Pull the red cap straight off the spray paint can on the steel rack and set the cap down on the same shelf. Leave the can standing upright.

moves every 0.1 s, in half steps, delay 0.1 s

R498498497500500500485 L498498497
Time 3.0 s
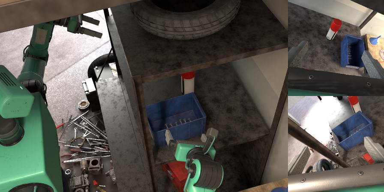C549 R511743411481543588594534503110e482784310 L434729535585553507520479404110e345779556

R501500502 L506506499
R507502508499502498500 L519520501502502499500
R514504522499504494500 L538542506503506498500
R524508535498504492500 L558562509505508497500
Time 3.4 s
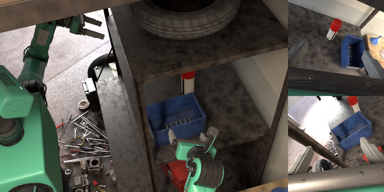C549 R512743413482544588594533502095e482784311 L437732536585552506519480404110e345780556

R530512545497506490500 L568576511505508497500
R533514551497506490500 L570582511505508497500
R534516552497506490500 L568582511507510496500
R537518555497506490500 L566582507507510496500
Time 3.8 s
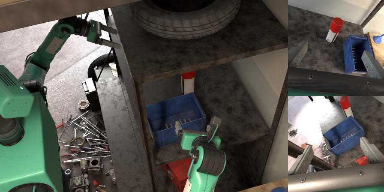C549 R519746423488547587596527498095e485782317 L451748538586551503513483402110e344788551

R538522561497506490500 L565584505507510496500e494522485
R540522565497508490500 L565586505507510496500
R543524565499508489500 L565586505507508496500
R544526567499508489500 L565586505505508497500
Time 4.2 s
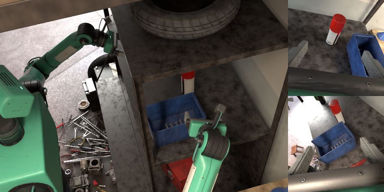C549 R527751437496550586598520493095e488780327 L465766540587549499505488401110e343794548

R544526572497508490500 L565586503505510497500
R546526575497508490500 L565586503507510496500
R546526579497506490500 L564586501507510496500
R546526579496506489500 L566584500507510496500
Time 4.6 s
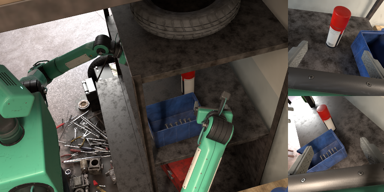C549 R538757453503552585598513488095e490778339 L480785541588547495498492400110e346798546

R547526581498508488500 L568582499507510496500
R550526582499508489500 L570582498507510496500
R547526581497508490500 L568578494507510496500
R544520576497508490500 L566572495505510497500
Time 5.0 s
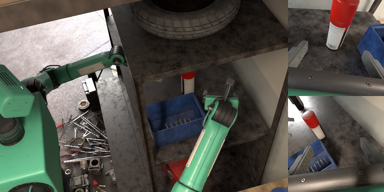C549 R548764470511554584599506484095e491774355 L494803541589545490491497400110e355804544

R534516561498506492500 L553556496503508498500
R523508542499504494500 L537536496503504498500
R512502521 L520518496503502498500
R503498505
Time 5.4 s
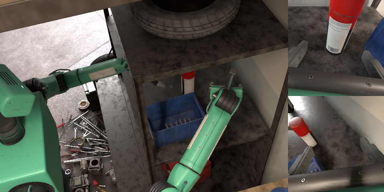C549 R555767483516555582598500481095e490768368 L505814540589544487486500401110e364808541

hold
hold
hold
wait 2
R494496494 L496494497
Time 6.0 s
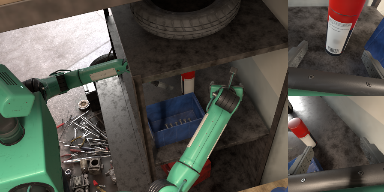C549 R556767483517555582598500480095e490767370 L505815540589544487486500401110e365809540

hold
hold
hold
L501498497
L510502494
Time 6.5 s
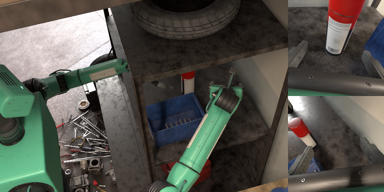C549 R555767483517555582598500480095e490767369 L505814540589544487486500401110e365809540

L522508490
L544520485
L561530482
L566530484
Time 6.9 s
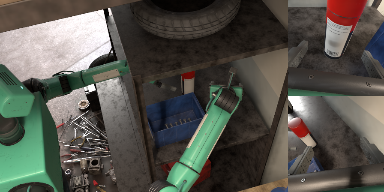C549 R555767483517555582598500480095e490767369 L510817539589544487486500401110e370811539

L561528487
L551524488500500500500
L540518489500500500460
L526512493500500500460
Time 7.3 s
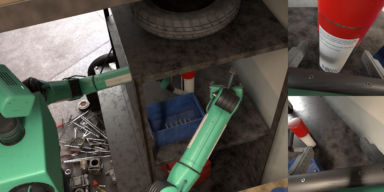C549 R555767483517555582598500480095e490767369 L524823537589544487485500401110e383814534

L515506494500500500460
L507500496500500500460
L502498495500500500460
L498498497500500500490
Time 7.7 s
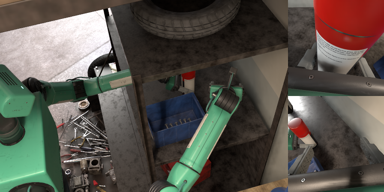C549 R555767483517555582598500480095e490767369 L528825536589544487485500401065e387814532

L498498497500500500490
L498498497500500500490
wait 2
L503480496
L511460491500504500500
R497496495e496504509 L534434479500512500500
L553422464500522500500
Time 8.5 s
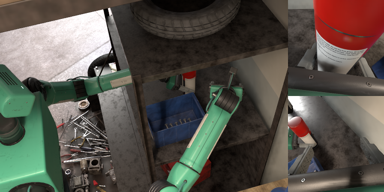C549 R555767483517555582598500480095e490767369 L529822535589544486484500401065e389813533

R499498494 L570426450500530500500
R499498494 L579440440502536499500
R499498494 L579456429499538498500e614462462
L572466419499538498500e611464452
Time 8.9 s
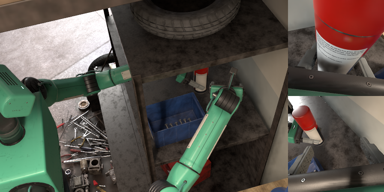C549 R556767483517555582598500480095e490768369 L543809526584545468464500407065e407805532

R497496495 L562478406500536500500e599466447
L551486398502532499500
L537498397500526500500
L526504406500520500500
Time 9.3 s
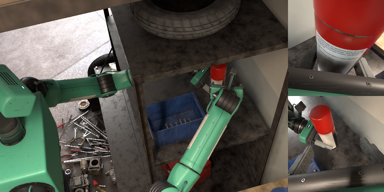C549 R556767482517555582598500480095e490768369 L558805507573544447441500419065e427799522

L515506428500512500500
L505502451
L498500476500502500500
L497496490
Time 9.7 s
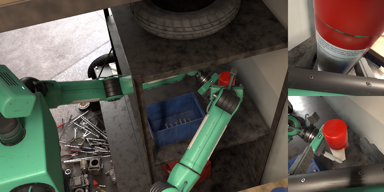C549 R556767482517555582598500480095e490768369 L562807492567544440433500425065e433798516

hold
R498498497
R499498498
R500504509
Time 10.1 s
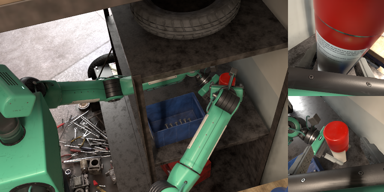C549 R556767482517555582598500480095e490768369 L562807491566544440433500426065e433798515

R504514523
R506528544
R511536560
R510536559 L497496499
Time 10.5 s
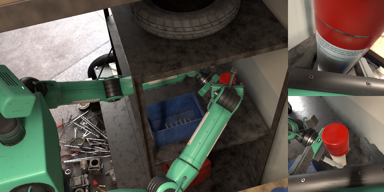C549 R557771488516555582598500480095e488767375 L562807491566544440433500426065e433798516

R507528546
R504518528
R500508516502502499465
R497504504
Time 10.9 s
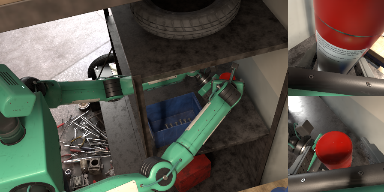C549 R560777499516555582598500481095e484761388 L562807491566544440433500426065e433798515

R496502497
R497498495
hold
R495498496499500498492
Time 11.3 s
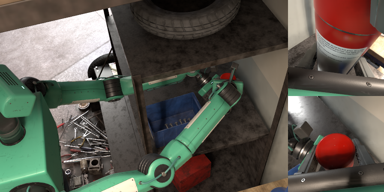C549 R560778500517554582598501480065e483760390 L562807491566545440433499426065e433798515

hold
hold
R497490495
R497482495
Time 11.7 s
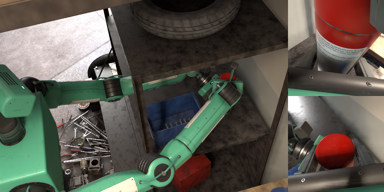C549 R560778500516555582598500480065e483760390 L562807491566544440433499426065e433798515

R495468496
R493454495
R493438495
R494444494
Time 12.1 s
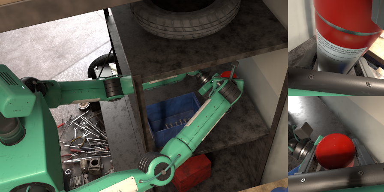C549 R560774500517554582598500480065e484758390 L562806491566545440433499426065e433798516

R494458494
R494472494
R494484494
hold
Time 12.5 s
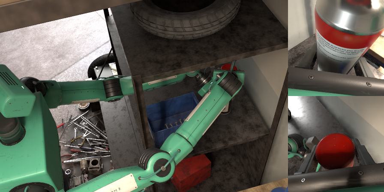C549 R560765500517555582598500480065e484752391 L562807491566544440433500426065e433798515

hold
hold
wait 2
R492496490
hold
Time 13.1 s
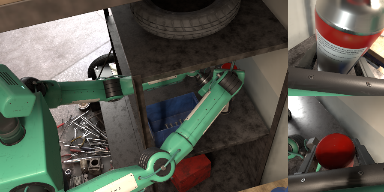C549 R560765500517555582598500480065e484752391 L562807491566544440433500426065e433798515

hold
hold
hold
R499506482 L494492515499498498500
R508518468500502500500 L490488535499494498500
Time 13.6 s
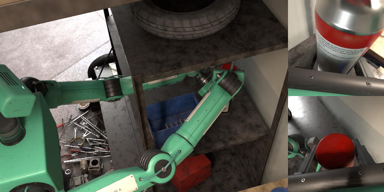C549 R560764500517555582598500480065e485753390 L562807491566544440433500426065e433798515

R520540450500504500500 L480486564500490500500
R524558443502506499500 L472484582500484500500
R525576445502508499500 L461490595502478499500e456512536
R522586458500510500500 L450496592502472499500
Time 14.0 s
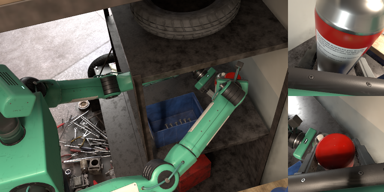C549 R564773492519555582597500477065e487761382 L559805504571544445439500421065e428798521

R514596472500510500500 L439506584500468500500
R506600483500512500500 L433512576500466500500
R499602489500512500500e478554510 L430524564500466500500
R494600494502510499500 L429530553500468500500
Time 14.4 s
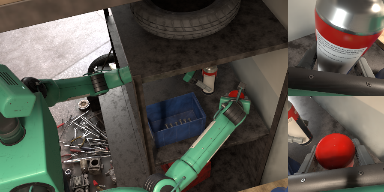C549 R568793486525555580595500470065e486773377 L547807522581544462458500409065e412804531

R489602497502510499500 L432538542500472500500e422534509
R487600498500510500500 L437542535502476499500
R488592500 L450542525502480499500
R490580499500504500500 L464540518500484500500
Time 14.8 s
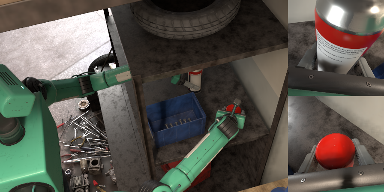C549 R567815485531554578593500463065e481784378 L534816533587544480478500403065e394810534

R492566498 L477536508500490500500
R494552497 L486528503
R495534496 L493518499
R494522494 L495510498
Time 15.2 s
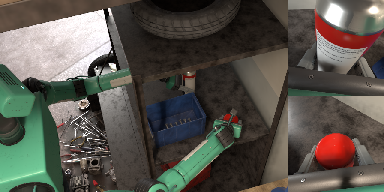C549 R566830486532554578592500462065e477787383 L528824536589544487485500401065e387814533

L495504496
R494502494
hold
hold
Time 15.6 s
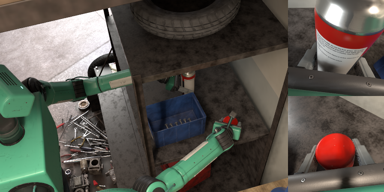C549 R565833486532554578592499462065e477787384 L528825536589543487486500401065e387814533

R495500496501500502520 L501500497501500502530
R495498496
L501498497
R497490495 L496494497
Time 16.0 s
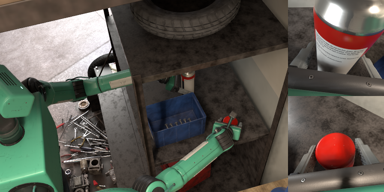C549 R565834486532554578593500462085e477787385 L528826536589543487486500401093e387814532

R495478491 L481486499
R490464487 L463478502
R488440482 L438466507
R487418473 L417456507
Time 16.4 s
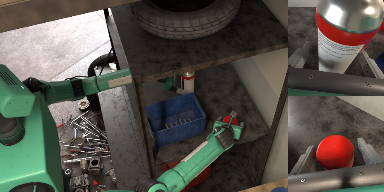C549 R565830485532554578592500462085e478788381 L525824536589544487486500401095e383814534

R486402462 L407450510
R482402455 L409452509
R484408450e517496445 L418458509500500500500
R487420452 L433464507
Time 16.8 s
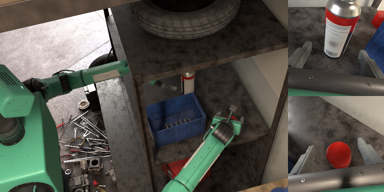C549 R563812479533554577592500461085e483789367 L507815539589544487486500401095e366808541

R490444462 L453474506
R493464474 L471484502
R497482486 L487492501
R498492492
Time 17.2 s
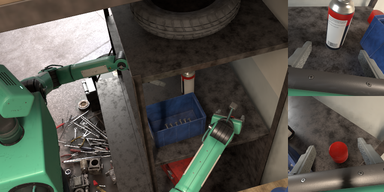C549 R561800471532554578592500462085e485788358 L496809540589544487486500401095e356803544

L498496497
L498496497
hold
hold
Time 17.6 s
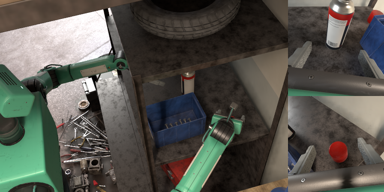C549 R561799470532554578592500462085e485788357 L496809541589544487486500401095e355803544

R500498500
hold
R500496500
hold
hold
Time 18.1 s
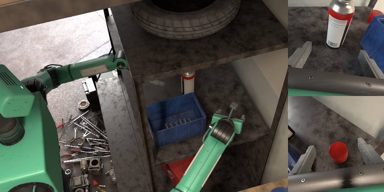C549 R561799471532554578592500462085e485788358 L496809541589544487486500401095e355803544

R498498497
hold
hold
hold
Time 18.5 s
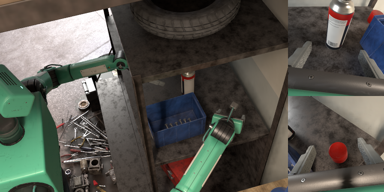C549 R561799471532554578592500462085e485788358 L496809541589544487486500401095e355803544

hold
hold
hold
hold
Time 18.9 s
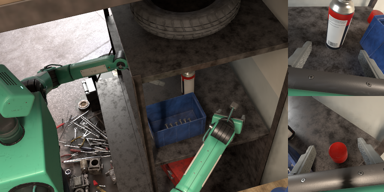C549 R561799471532554578592500462085e485788358 L496809541589544487486500401095e355803544

done
